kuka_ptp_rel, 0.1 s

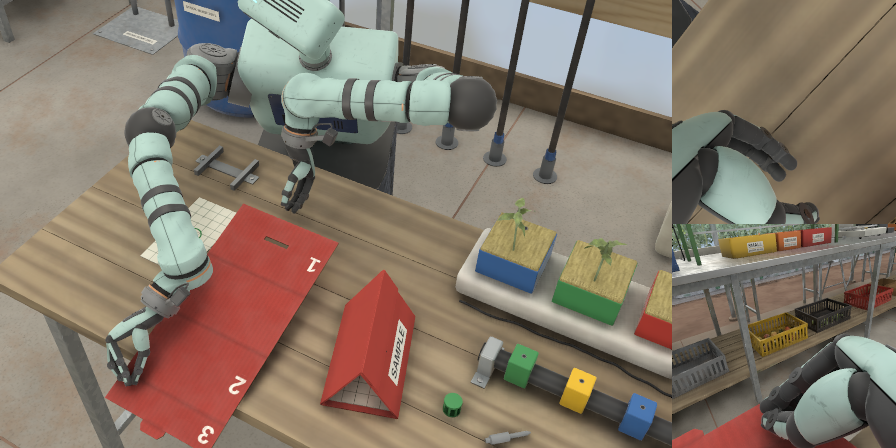R joints 126 34 -113 51 -137 70 -47, 862 -161 10, 73 20 -65, 27 -96 0, 0, tips 11 33 103, 18 40 105, 3 41 105. L joints 141 53 -83 123 -105 93 53, 476 15 59, 77 -27 -58, 55 -19 82, 31, tips 13 -18 104, 18 -61 106, 3 -61 105. Torso joints 67. Base. Camera 1457 278 1027, -69 -12 -71, -17 98 0

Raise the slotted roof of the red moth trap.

L: PTP_REL {A1 0.36, A2 -0.30, A3 -0.06, A4 -1.74, A5 0.39, A6 0.44, A7 -1.58}
L: GRIP(31.1)
